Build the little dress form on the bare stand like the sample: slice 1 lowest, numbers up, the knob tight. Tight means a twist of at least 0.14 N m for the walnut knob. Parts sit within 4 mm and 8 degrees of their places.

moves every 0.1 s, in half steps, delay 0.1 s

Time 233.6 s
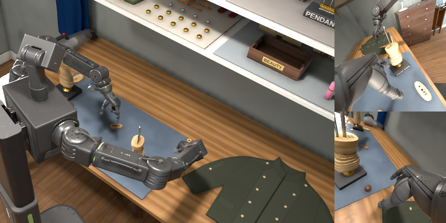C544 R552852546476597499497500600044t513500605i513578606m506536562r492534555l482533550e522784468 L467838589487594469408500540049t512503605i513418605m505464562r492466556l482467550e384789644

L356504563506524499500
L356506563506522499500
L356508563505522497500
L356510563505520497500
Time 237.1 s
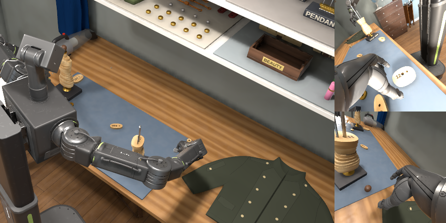C544 R551852546476597499497500600044t513500605i513578606m506536562r492534555l482533550e522784468 L383877633484596478420500559049t512503605i513418605m505464562r492466556l482467550e334781629

L496524472500502500500
L496536463
L495544462
L496548463
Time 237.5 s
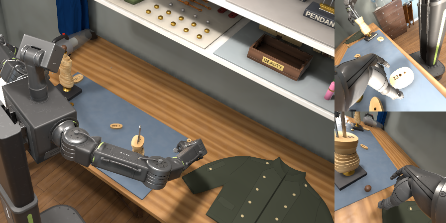C544 R551852546476597499497500600044t513500605i513578606m506536562r492534555l482533550e522784468 L383880630483596478420500560049t512503605i513418605m505464562r492466556l482467550e334782630

L495546475
L499542485
L498532492
L500524496
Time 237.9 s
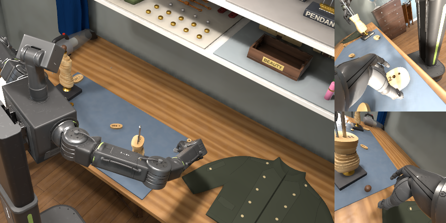C544 R551852546476597499497500600044t513500605i513578606m506536562r492534555l482533550e522784468 L382888625483596478420500560049t512503605i513418605m505464562r492466556l482467550e337785631

hold
L499506498
hold
Lt500497500i500503500
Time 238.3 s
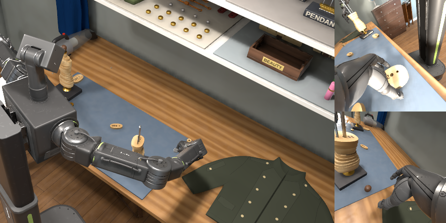C544 R551852546476597499497500600044t513500605i513578606m506536562r492534555l482533550e522784468 L382891625483596478420500560049t512503604i513418605m505464562r492466556l482467550e339787632

Lt500492500i500509500
Lt500488500i500512500
Lt500490501i500509501m500500499r500500499
Lt501481500i501517500m500500497r500500497l501500498
Lt501474497i502524497
